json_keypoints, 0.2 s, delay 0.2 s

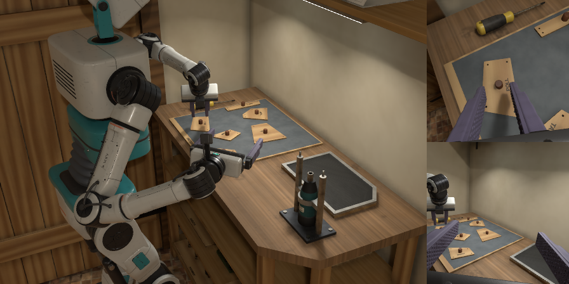R 265 -364 248, 81 58 -7, 58 -81 -6, 128. L 455 137 76, 28 49 -82, 87 -50 0, 40. Camera -443 -1372 925, 47 74 -49, 84 -55 -3
{"right": {"points": [168.1, -434.3, 256.0, 222.0, -304.1, 252.0, 308.1, -424.1, 243.2]}, "left": {"points": [421.3, 77.8, 174.9, 480.7, 121.8, 75.8, 429.1, 151.6, 76.1]}}

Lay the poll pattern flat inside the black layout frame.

{"right": {"points": [168.1, -434.3, 255.8, 222.0, -304.1, 251.9, 308.1, -424.2, 243.0]}, "left": {"points": [431.8, 94.9, 147.1, 491.2, 138.2, 47.7, 439.6, 168.0, 47.7]}}
